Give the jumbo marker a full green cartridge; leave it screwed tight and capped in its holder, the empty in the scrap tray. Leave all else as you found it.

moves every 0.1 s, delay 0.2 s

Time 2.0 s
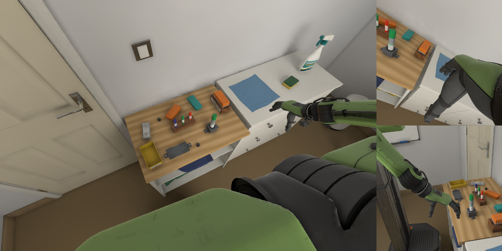C560 R609659352500600500467500595096t515488623i521606624m504606625r487607622e619554284

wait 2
Ri501500500r500489501
Ri502500500m501500500r500458494
Ri502500500m502500500r502437467
Rm502500500r503449447
Rr502478457
Rr501496479
Rr500499493
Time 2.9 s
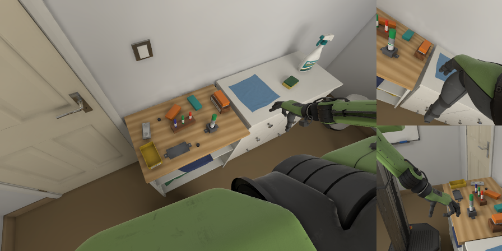C560 R609659352500600500467500595096t515488623i523606624m506606625r490540580e619554284

Rt500501500i501498501m500499500r500500495
R495501501502503501500t500509501i500488501m500491500
R487502502505507503500t500511501i500486501m500488500
R478503504508512505500t500514501i500488500m500488500
R469503507511516507500t500512500i500490499m500488500
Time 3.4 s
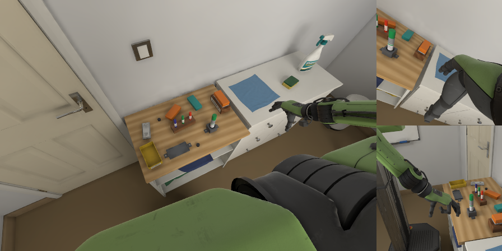C560 R608659353499600502470498595091t515493624i523597626m506601625r490540566e619557282

R462502509512520508500t500513500i500489500m500488500
R458502510511522509500t500512500i500489500m500488500
R456501511509522510500t500506500i500495500m500495500
R455500513507523510500t500504500i500497500m500495500
R454500514504523510500t500499500m500499500
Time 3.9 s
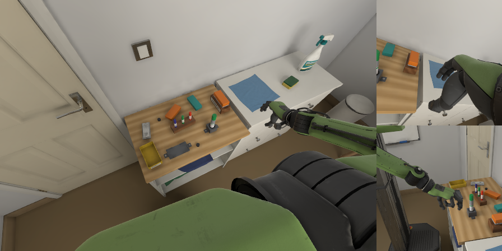C560 R590660358490597523505478597053t515512624i523580625m506582625r490540566e617581266

R453501515500523511500t500509499i500494500m500494499r500500499
R452501516497522512500t500502500i500499500m500498500r500501500
R452500517494521512500t501510499i500495499m500494499r500500499
R452501517491519513500t500497500i500502500m500501500r500500501
R451501517488518513500t500497500
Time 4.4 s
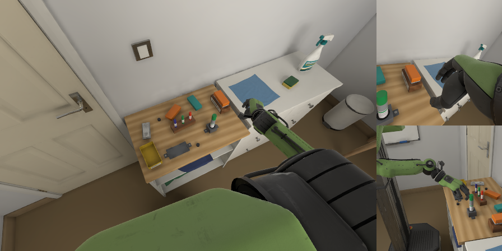C560 R565660366482594530548482586044t515518624i523576625m506577625r490540566e591614265

R450501516486516513500
R448500515484515513500
R447500513483514513500
R446498512482513513500
R444495509481513512500
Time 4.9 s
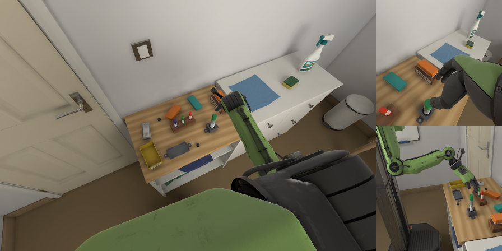C560 R537660375466593515573516567047t515516624i523577625m506578625r490540566e558625283

R443492507480512511500
R446491504481511509500
R453490502484509507500
R463490500488507504500
R474491499491505503500
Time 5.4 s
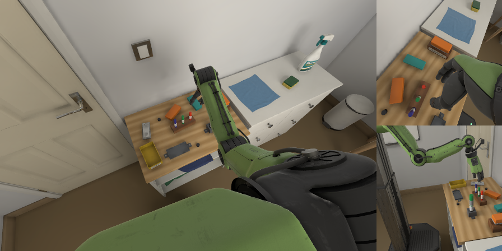C560 R508657378449586494578550538047t515516624i523577625m506578625r490540566e533617302

R484495499494503501500
R493498499
hold
hold
hold
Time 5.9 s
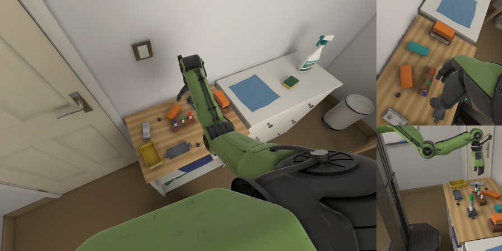C560 R498653378445582487578556527047t515516624i523577625m506578625r490540566e527613307

B500500494
B499500480
R501500500 B497500461
B496500446
R503499499 B496500438
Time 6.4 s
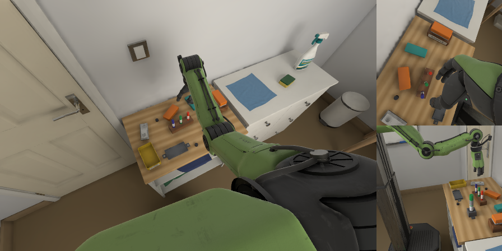C560 R498653378445583487578556527047t515516624i523577625m506578625r490540566e527613306

B496500438
B497500446
B498500461
B499500481
R498501500
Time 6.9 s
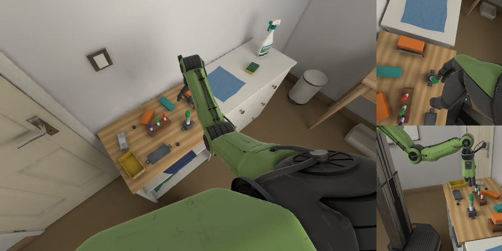C560 R498653378445583487578556527047t515516624i523577625m506578625r490540566e526613307

R498500500
R499500500500500500500
hold
hold
hold
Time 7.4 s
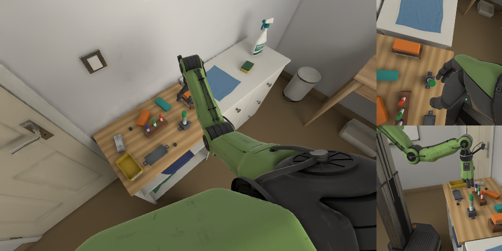C560 R498653378445582487578556527047t515516624i523577625m506578625r490540566e527613307

R500503500e500503500
R499510500e500511500
R500519500e500519500
R500524500e500522500
R500525500e500522499
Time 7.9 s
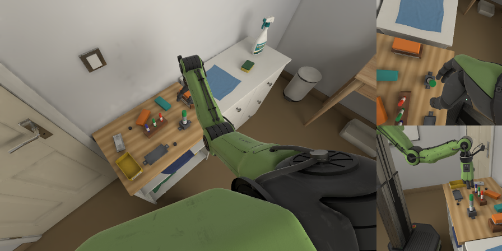C560 R498654378445582487578556527047t515516624i523577625m506578625r490540566e527613307

R500522500e500521500
R500515500e500520501
R500506500
R500501500
hold
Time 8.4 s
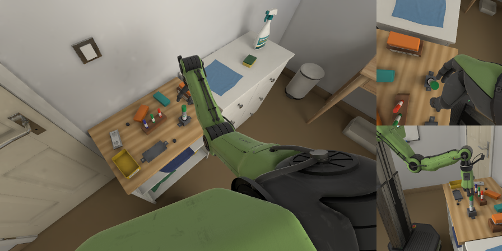C560 R498653378445582487578556527047t515516624i523577625m506578625r490540566e527613307

hold
hold
R500504499500506500500
R500507498500513501500
R500510497499521501500
R501512496498528501500
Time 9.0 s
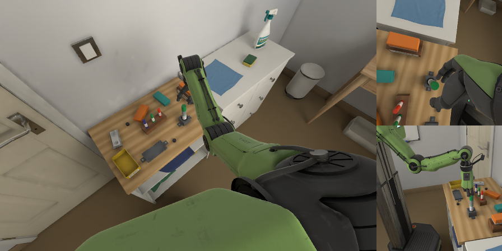C560 R498654378444582491579557523047t515516624i523577625m506578625r490540566e527614306

R501516496498535501500
R500519496498540501500
R499519496497542501500
R498518497497542501500
R498517497497538500500
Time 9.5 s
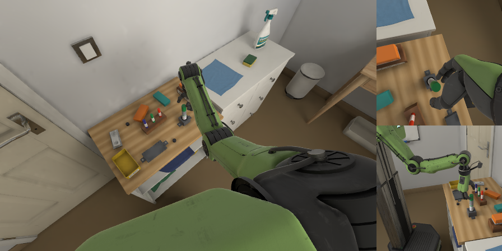C560 R498662377445581522576559473047t515516624i523577625m506578625r490540566e525616303

R498515498498532500500
R498511499498525500500
R499507499499518500500
R499503499499509500500
R500501499
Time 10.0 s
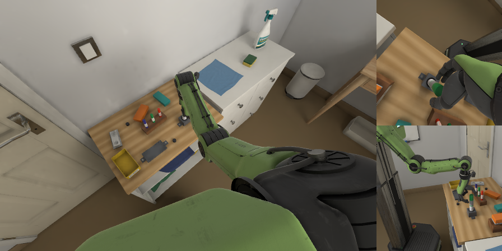C560 R498670377466582545547557433047t515516624i523577625m506578625r490540566e522615303

R500500500500500500500
hold
R500500500t500504500i500496500m500496500
R500499501500498500500t500505500i500495500
R500499501500496500500i500495500m500496500
R500500501500495500500t500504500i500495500m500496500
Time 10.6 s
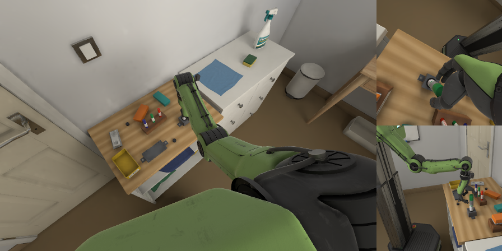C560 R498670377468582546544557430043t515518624i523575625m506576625r490540566e522615303

R500500501500495500500t500503500i500495500m500496500
R500499501500495500500t500503500i500495500m500496500
R500499501500494500500t500503500i500498500m500496500
R499500502500488500500t500499500i500500499m500496500
R499500503501480500500t500506499i500495499m500497499r500500499
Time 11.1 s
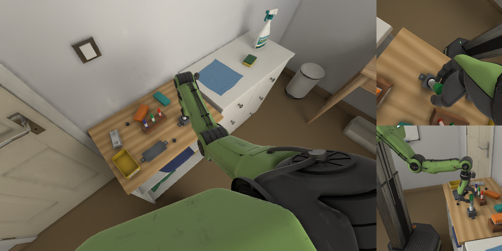C560 R498670377464583543550556435033t515522624i524569626m506570625r490540566e522614303

R499500504501471501500t501517496i499490498m500493497r500500497
R499500505501462501500t501515496
R499500505502452501500t500514497i499489498m500492498r500500497
R499500506503445501500t497513497i499488497m501492498r500500497
R497500505503442501500t496513497i499487497m501491498r500500497
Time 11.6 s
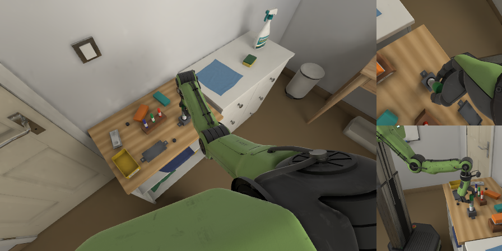C560 R497670377447582520575557466028t519527623i524570626m505569625r490540564e524614306

R495500504502441501500t497515496m501490497r500501497
R493500503502441500500t499517496i498488497
R491500502502441501500t500517495m500489496r500501498
R490500500501441500500t501518495i498487496r500501498
R490500499500442500500t501519495m500488496
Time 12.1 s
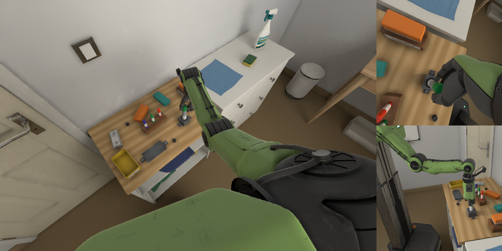C560 R498670377455583466566556550027t515527623i524568625m506569625r490541559e525609310

R490500498500442499500t501519495i498486496m500487496r500501499
R490500496499442499500t501520494i497485495m499487495
R491501495499442499500t501521493i497484495m499486494
R492501494498441498500t502522493i497483495m499485494r500500499
R493501493497441498500t502523493i498482495
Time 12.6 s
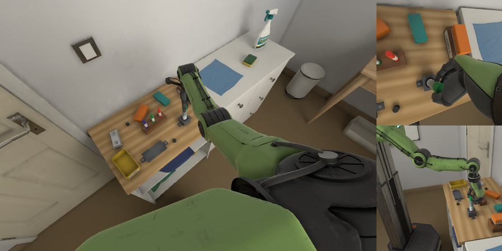C560 R498670377509584446489555583026t516528623i524569625m506570625r490542558e521603315

R495501492497442498500t502523492i498482494
R498501492497442498500i498481494r500501499
R501501492496441498500
R504501494496442497500
R506501495497442498500m501485494
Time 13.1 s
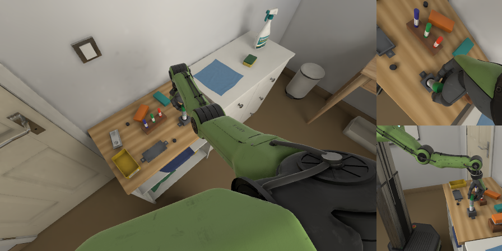C560 R497670377553583483423556531025t516529623i524568625m505569625r490543556e516602315

R507501496497442498500t501523493m501485495
R510501498497442498500
R510501499498441499500
R511501501498443499500t501523492
R511500502499449500500
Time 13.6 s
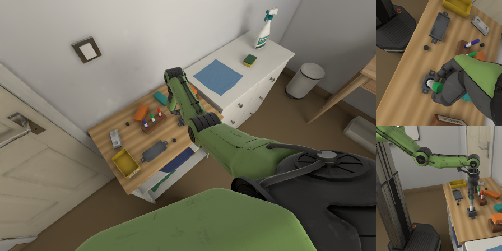C560 R496670377542583537437556447025t516528623i525567625m506569625r490543556e515608309

R511500504500456500500
R510501505501465500500
R509501505501474500500t501518495i497487496m500489496
R508501504502484500500t500506499i499495499m500496499
R507502504502492500500t500499500i500501500m500501500
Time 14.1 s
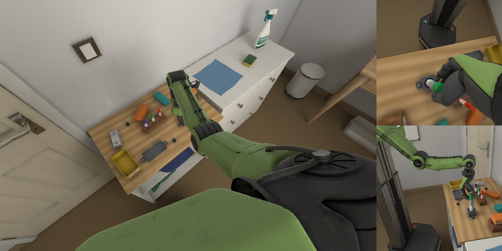C560 R496670377502584554494555416025t516528623i525567625m506568625r490543556e518611306

R506502502502495500500t500498500i500502500m500502500
R505502501t500498500i500503500m500504500
R503501500501507500500t500497500i500504500m500505500
R500500500500519499500t500487501i500513500m500512500r500498504
R497500500500531499500t500483501r500497506
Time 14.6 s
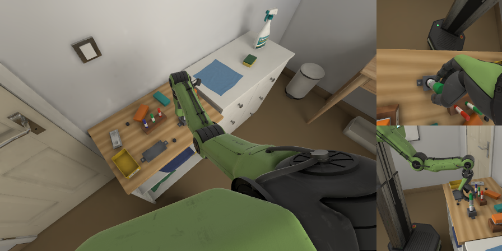C560 R497670377495583555505555417032t515524623i525571625m506571625r490543556e519613304

R496499501501540499500t500489501i499508500r500497507
R495499502501549499500i499503500m501503500r500499505
R495500503501556499500t500501500r500500504
R495500504501559499500
R495500504501560499500
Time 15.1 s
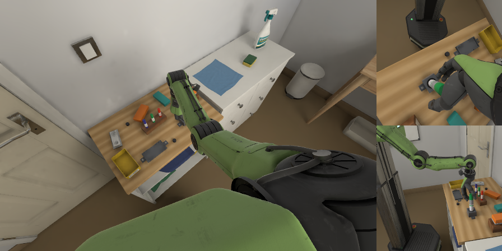C560 R497670377533583545451556433058t515510625i524583626m506583625r490540564e516608309

R496499504501560500500r500500501
R498500504501560500500
R499500505501560500500
R500500505501560501500
R501499505502560501500
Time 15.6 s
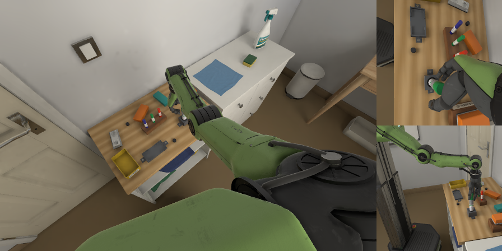C560 R497670377557582492419558513058t515511624i524583626m507583625r490540566e516599317

R503500504501560501500
R504500503501560501500
R505500502501560501500
R506500501501560501500
R506500500500560501500
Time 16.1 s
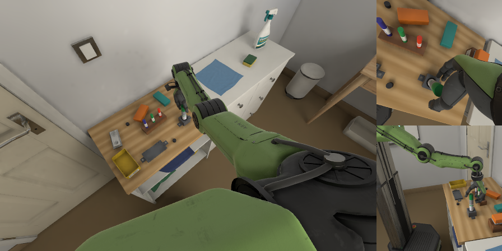C560 R497670378519583447475556579058t515511624i524583626m507583625r490540566e520601317

R505500498500560501500
R505500498500560501500
R505500497500560501500
R504500496499560501500
R503500495499560501500
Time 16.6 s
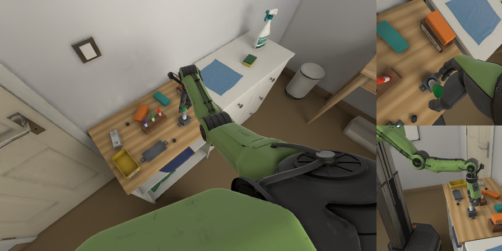C560 R497670378460583460558556559058t515511624i524583626m507583625r490540566e525610310

R501500494499560501500t500504500i500496500m500496500
R500500494498560500500t500505500i500495500m500495500
R499501495498559500500
R498500496499553500500t500507500i500497500m500497500r500500499
R498500496499545500500t499501500i500499500m500499500r501500500
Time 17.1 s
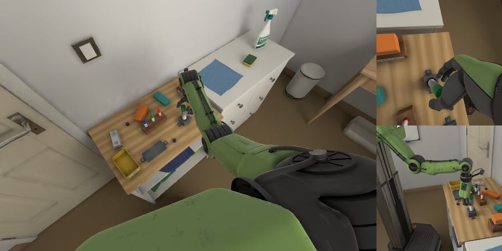C560 R498670377445582516578557475050t515514624i524579626m507579625r490540566e525614304

R498500497499535500500t500507499i500495499m500496499r500500499
R498500498499526500500t500498500i500500499m500500501r500500501
R498500499500515500500i500501500m500501500
R499500500
R500500500m500501500
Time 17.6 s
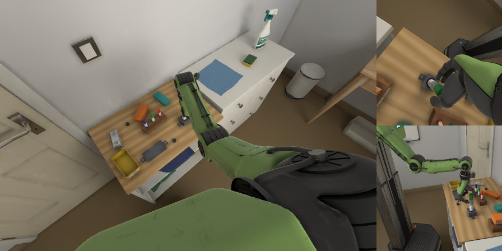C560 R498670377467582546545556431043t515519624i524576625m507577625r490540566e522615303

hold
Rt500505500i500496500m500496500
R499499500499498500500i500495500m500495500
R498499499499496500500t500505500i500495500m500495500
R498499500500495500500t500504500i500495500m500495500
R499500500500495500500t500504500i500495500m500495500
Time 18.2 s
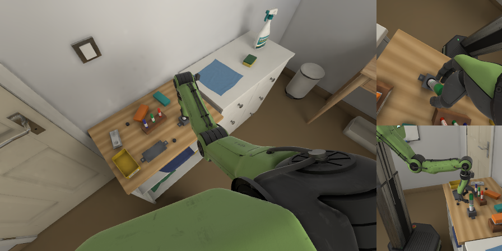C560 R497670377467583546545556431039t515520625i524574625m507574625r490540567e522614303

R499499501500495500500t500504500i500495500m500495500
R500499501500494500500t499500500i500495500m499500500
R500500502501488500500t499502499i500499499m500498499r500500499
R501500502501481500500t500507498i499497499m500496498r500500498
R501500503501472500500t501513497i499495499m500493498r500500497
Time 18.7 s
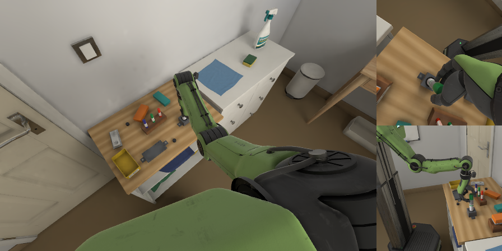C560 R497670377462583541552556436032t515523625i524569626m506571626r490540567e522614304

R501500504501463500500t501515496i499492498m500491497r500500497
R502500505502454501500t500514497r500500497
R501500506502447501500t499513497m500490497r500500497
R498500505502444501500r500500497
R496500504502443501500t499511498r500500497
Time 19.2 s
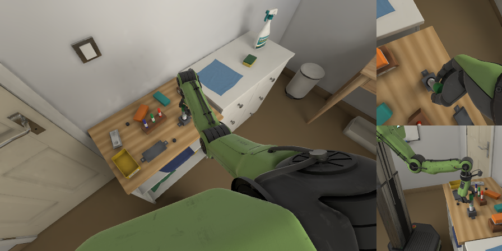C560 R498670377444582511580557481028t517527623i524568625m506571625r490540562e525613306

R494500503502444500500r500501497
R493500502501444500500r500501497
R493500501500444500500i499494499
R492500501500443500500r500501498
R492500500500443500500
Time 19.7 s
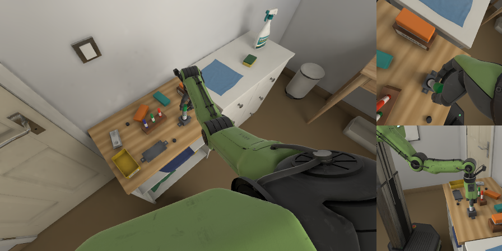C560 R498669378461583459557556560028t516527624i524567625m506571625r490541557e525608312

R492500498500443500500m500490497r500501499
R492500497500444499500t499511497r500501499
R493500497499444499500
R493500496498443499500
R494500495498443499500
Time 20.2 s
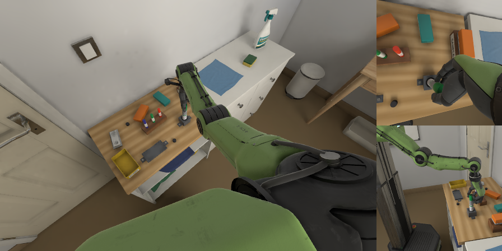C560 R498669378516583447479555581028t516527624i524568625m506571625r490543556e520601317

R496500494498443499500
R498500494498444499500
R500500494498444499500
R502500495497444499500
R504500496497443499500t499511498
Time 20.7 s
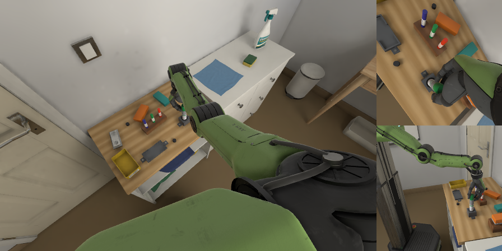C560 R497669377555582487421557523028t515527623i524567625m506571625r490543555e516602315

R506500498498443499500
R507500498498444500500
R507500499499445500500
R507500501499450500500
R507500502499457500500
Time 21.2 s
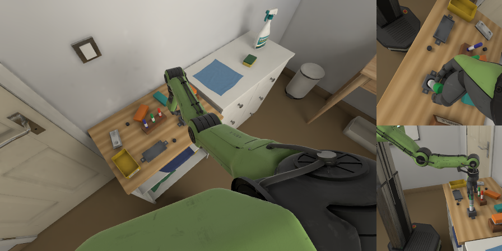C560 R496669377541583539440556443027t515527624i524567625m506571625r490543555e516608308

R506500503500467500500
R506500503500476500500t500508498i500496499m500493498
R505500502501485500500t500503499i500498499m500497499
R504501502501491500500t500499500i500501500m500501500
R503501501501495500500t500498500i500502500m500502500
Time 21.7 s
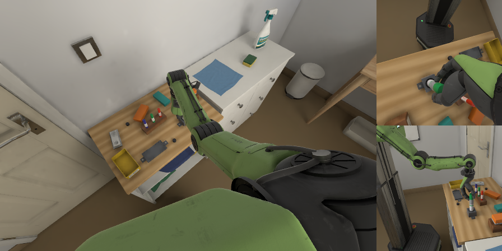C560 R496669377509584554485555418027t515527623i524567625m506571625r490543555e518611306

R503501500500497500500t500497500i500503500m500504500
R501501500500507500500t500496500i500504500m500505500
R499500501500518499500t500486500i500513500m500511500r500498505
R497499501500529499500t500488501i500512500r500499505
R496500501501538499500m501506500r500499505
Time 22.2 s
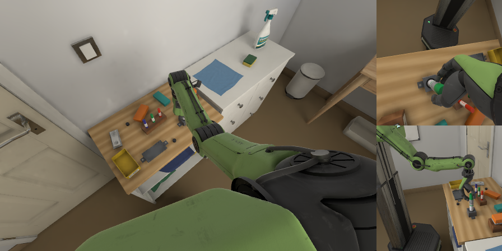C560 R497670377509583555485555418037t515522624i524572625m506576625r490543555e518611306

R495500502501548499500r500499506
R495500503501554499500
R496500504501557499500t501499500r500499504
R497500504501558499500
R497499504501559500500
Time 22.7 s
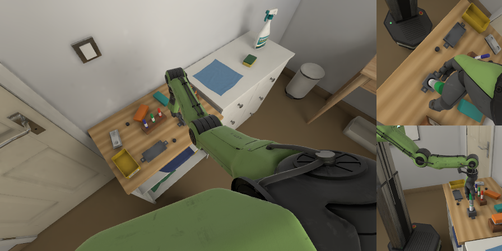C560 R497670377548582531432557454057t515511624i524583625m506583625r490540565e515605312

R498500504502559500500
R500500505502558500500
R501500505501558501500
R502500504501558501500
R503500504501558501500
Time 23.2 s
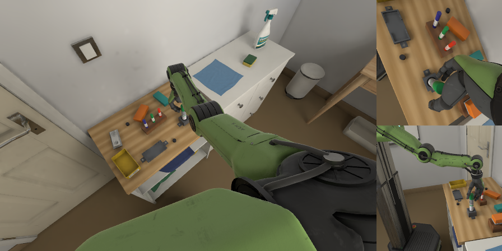C560 R497669378551582475428557539058t515510624i524583625m506583625r490540566e516598318

R504499503501558501500
R505500501501559501500
R506500500500558501500
R505500499500558501500
R505500499500558501500
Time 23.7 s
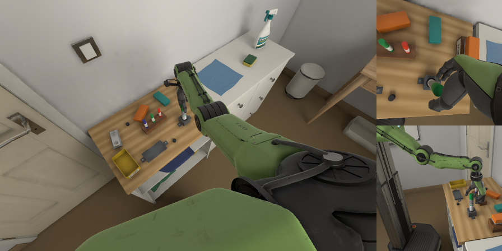C560 R497669378502583444499556583058t515510624i524583625m506583625r490540566e522603316

R505501497500558501500
R505500497499558501500
R504500496499558500500
R503500495499558500500
R501500494499558500500t500504500i500495500m500496500
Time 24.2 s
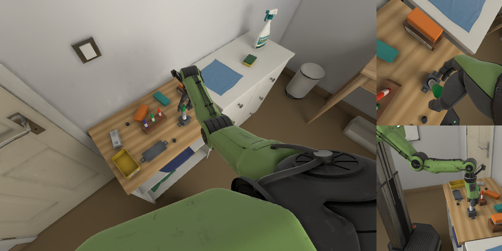C560 R498669378451582471571557542058t515510624i524583625m506583625r490540566e526611309

R500500495499559500500t500505500m500495500
R499500495499557500500
R498500496499552500500t500505499
R497500496499544500500t500501500m500499500
R498500497499534500500t500505499i500497500m500497499
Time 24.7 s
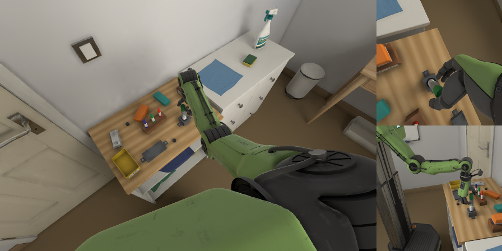C560 R498669377450582527571557459049t515515624i524578625m506579625r490540566e524615304

R498500498499525500500t499499500i500500501m500499500
R498500500500514500500i500501500
R499500500500505500500
R500500500m500501500
hold
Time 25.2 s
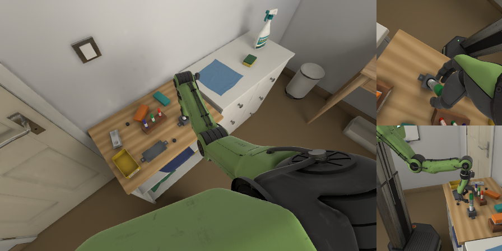C560 R498669377468583547544556430046t515516624i524578625m506577625r490540566e522615303

Rt500504500i500496500m500496500
R498500500500498500500t500505500i500495500m500495500
R497499499500496500500m500495500
R497499499500495500500t500504500i500496500m500495500
R499500500500495500500t500503500i500496500m500495500
